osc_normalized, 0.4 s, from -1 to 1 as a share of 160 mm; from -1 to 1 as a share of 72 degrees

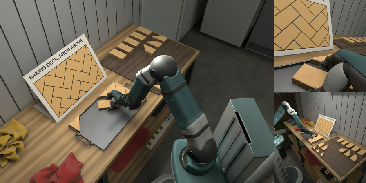R 425 -423 24, 53 -2 -85, 7 -100 7, 53, tips 15 12 125, 21 80 126, 4 80 126. Base. Camera 370 430 1114, -8 -65 -76, -100 9 3

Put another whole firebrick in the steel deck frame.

[0.000, 0.000, 0.000, -0.008, 0.001, -0.002, -0.24, 0.000, -0.003, 0.000, 0.001, 0.012, 0.000, 0.000, 0.011, 0.000, 0.000, 0.000, 0.000]
